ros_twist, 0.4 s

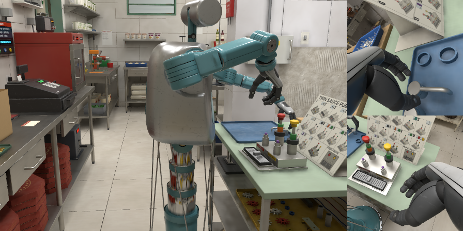R 258 -323 334, -35 43 -83, 94 13 -33, 40, tips 15 19 125, 21 74 125, 4 74 125. L 601 309 60, 0 0 -100, -67 74 0, 42, tips 15 -19 125, 24 -75 126, 7 -75 125. Base. Camera -53 -1414 529, 1 97 -23, 100 -1 0

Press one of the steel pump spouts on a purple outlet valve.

right_twist: {linear: {x: 0.000, y: 0.000, z: 0.000}, angular: {x: 0.00, y: 0.00, z: 0.00}}
right_gripper: {position: 0.040}
right_thumb: {thumb_x: 0.000, thumb_y: 0.000, thumb_z: 0.000}
right_index: {index_x: 0.000, index_y: 0.000, index_z: 0.000}
right_middle: {middle_x: 0.000, middle_y: 0.000, middle_z: 0.000}
left_twist: {linear: {x: 0.000, y: 0.002, z: -0.053}, angular: {x: 0.00, y: 0.00, z: 0.00}}
left_gripper: {position: 0.042}
left_thumb: {thumb_x: 0.000, thumb_y: 0.000, thumb_z: 0.000}
left_index: {index_x: 0.000, index_y: 0.000, index_z: 0.000}
left_middle: {middle_x: 0.000, middle_y: 0.000, middle_z: 0.000}
cmd_vel: {linear: {x: 0.000, y: 0.000}, angular: {z: 0.000}}
